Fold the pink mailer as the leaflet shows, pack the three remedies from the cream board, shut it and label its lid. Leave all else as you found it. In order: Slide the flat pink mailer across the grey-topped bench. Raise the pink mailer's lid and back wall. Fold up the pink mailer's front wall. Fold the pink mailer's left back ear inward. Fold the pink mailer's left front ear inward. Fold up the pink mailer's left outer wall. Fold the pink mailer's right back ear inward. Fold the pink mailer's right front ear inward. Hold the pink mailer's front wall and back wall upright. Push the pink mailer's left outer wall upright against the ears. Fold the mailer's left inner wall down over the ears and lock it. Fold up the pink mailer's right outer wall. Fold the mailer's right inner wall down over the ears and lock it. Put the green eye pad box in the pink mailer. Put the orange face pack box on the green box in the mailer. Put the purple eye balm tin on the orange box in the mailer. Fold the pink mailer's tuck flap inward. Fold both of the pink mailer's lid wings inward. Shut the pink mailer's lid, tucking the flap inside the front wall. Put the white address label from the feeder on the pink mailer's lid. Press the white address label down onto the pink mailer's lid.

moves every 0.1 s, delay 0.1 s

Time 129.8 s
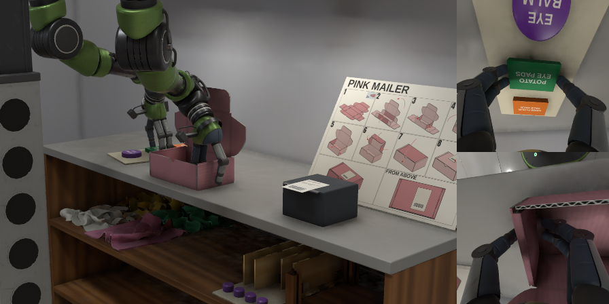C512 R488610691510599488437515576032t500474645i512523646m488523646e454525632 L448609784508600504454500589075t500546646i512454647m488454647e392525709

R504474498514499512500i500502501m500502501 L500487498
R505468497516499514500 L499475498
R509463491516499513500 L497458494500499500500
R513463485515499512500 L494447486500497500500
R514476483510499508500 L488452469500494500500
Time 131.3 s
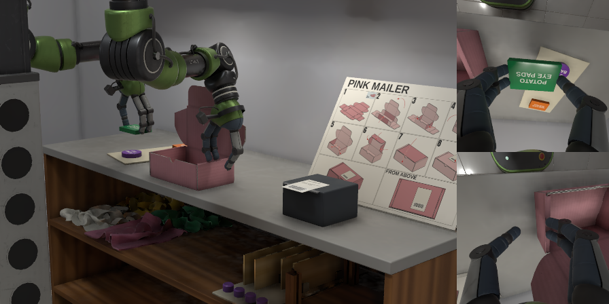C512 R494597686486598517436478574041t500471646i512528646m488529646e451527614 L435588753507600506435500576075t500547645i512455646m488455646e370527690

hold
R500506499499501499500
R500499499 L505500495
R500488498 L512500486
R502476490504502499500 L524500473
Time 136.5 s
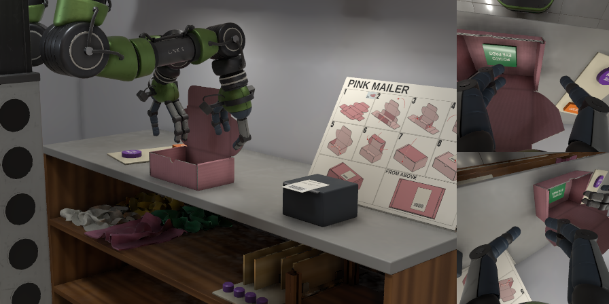C512 R499578666490582557446448566040t500471646i512528647m488528647e426523593 L457588727507600505435501576090t500554645i512447646m488447646e382527695

L453502568501501500500
L467504571502502500500
L492509573502505500500
L515512574502506501500
L532515573501508501500
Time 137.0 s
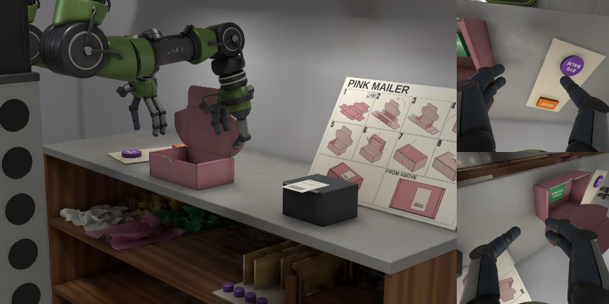C512 R499578666490582557446448566040t500471646i512528647m488528647e426523593 L444589755507600505437501578090t500554645i512447646m488447646e375527693

L541516573501508500500
L544516572501509500500
L543515569501509500500
L537512559501508500500
L529509547501506499500
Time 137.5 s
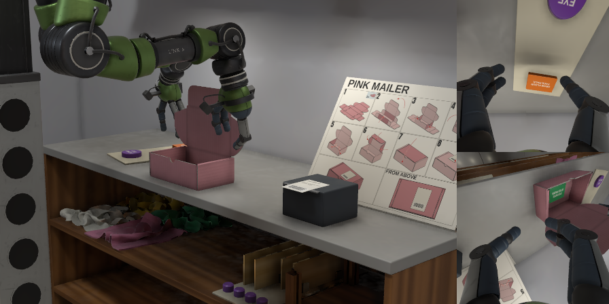C512 R499578666490582556446448566040t500471646i512528647m488528647e426523593 L460596783507600504447500585090t500554645i512447646m488447646e398524710

L518505529
hold
hold
hold
hold
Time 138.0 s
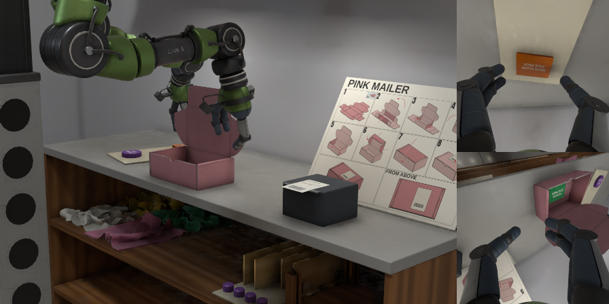C512 R499578666490582557446448566040t500471646i512528647m488528647e426523593 L466598793508600504450500587090t500554645i512447646m488447646e408518721

hold
hold
L500499500
hold
L500499499
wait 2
L500508500500501500500t500501500i500499500m500498500
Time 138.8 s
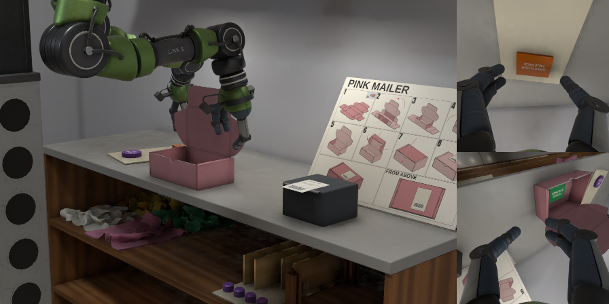C512 R499578666490582557446448566040t500471646i512528647m488528647e426523593 L466598793508600504450500587090t500554645i512447646m488447646e408518721

L500517500500502500500
L500524500500503500500
L500525500i500499500
L500522500500502500500
L500518500500502500500
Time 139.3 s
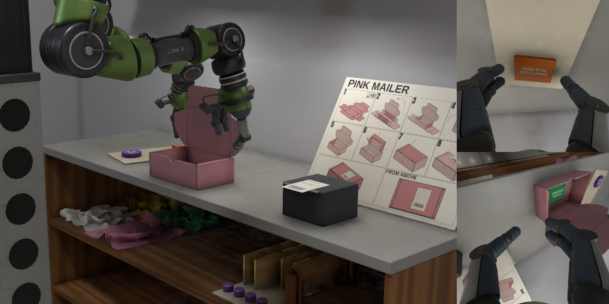C512 R499578666490582557446448566040t500471646i512528647m488528647e426523593 L466605793508600504452500588092t500555645i512447646m488446647e410517723

hold
hold
L499501499
hold
hold
hold
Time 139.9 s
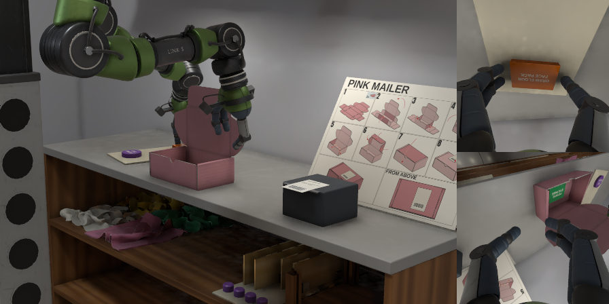C512 R499578666490582557446448566040t500471646i512528647m488528647e426523593 L467609793508600504454500589092t500555645i512446647m488446647e412515725

Lt500491500i500509500m500509500
Lt500488500i500512500m500512500
Lt500488500i500512500m500512500
Lt500499500i500501500m500501500
Lt500496500i500503500m500503500
Lt500491500i500506500m500506500
Lt500488499i500509500m500509500
hold
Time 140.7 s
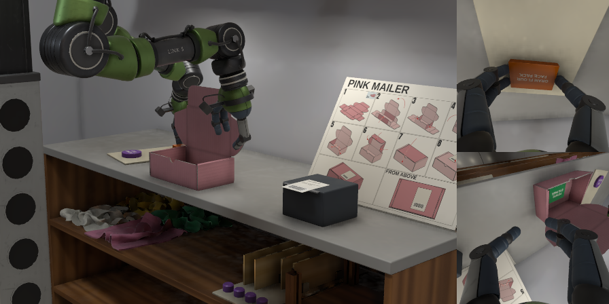C512 R499578666490582557446448566040t500471646i512528647m488528647e426523593 L467609793508600504454500589071t500544646i512456647m488456647e412515725

L499493499t500488498i500511499m500510499
L499481499t500489499
L497465496
L493449489501499500500
L485448475501497500500
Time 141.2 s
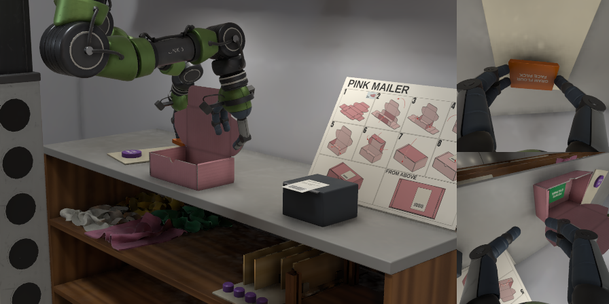C512 R499578666490582557446448566040t500471646i512528647m488528647e426523593 L466603793508600504454500589070t500544645i512457647m488457646e410517723

L474460458500494500500
L465476444499492500500
L460487436499491500500
L458492433500490500500
L458494432500490500500
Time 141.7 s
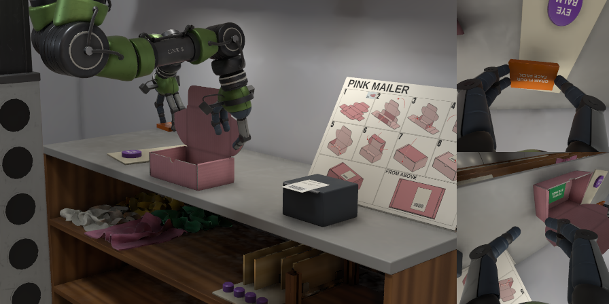C512 R499578666490582557446448566040t500471646i512528647m488528647e426523593 L455590775508600505446500584070t500544645i512457646m488457646e394525707

L462495431500490500500
L469495429499491500500
L486496429499492501500
L509497431
L529499435
